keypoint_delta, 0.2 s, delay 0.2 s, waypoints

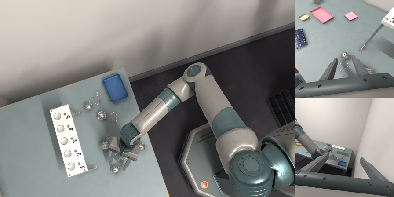R 261 825 621, -81 26 -53, -54 1 84, 128. L -140 1282 -29, -28 84 -47, -92 -10 38, 58. Camera 1349, 0 98 21, 100 0 0

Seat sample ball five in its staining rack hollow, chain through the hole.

R499500500 L498504497500500500500500500
